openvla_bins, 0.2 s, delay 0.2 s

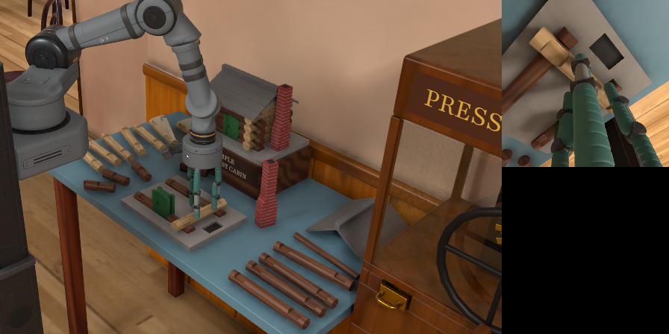R -131 103 1682, -6 87 49, 72 38 -58, 54. Base. Camera 997, 7 -86 -50

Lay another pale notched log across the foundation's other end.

111 105 152 130 107 116 108 128 128 128
